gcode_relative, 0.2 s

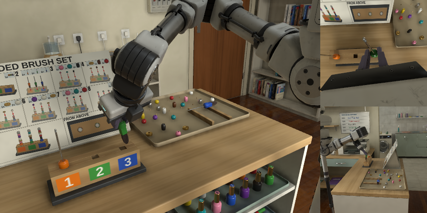R 534 333 147, 63 -2 -78, 14 -98 14, 21. Base. Camera -18 516 426, 81 -44 -39, -49 -87 -3

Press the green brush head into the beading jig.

G91 G1 X-6.1 Y28.7 Z0.8 A4.2 B-4.0 C-4.2 S8.8
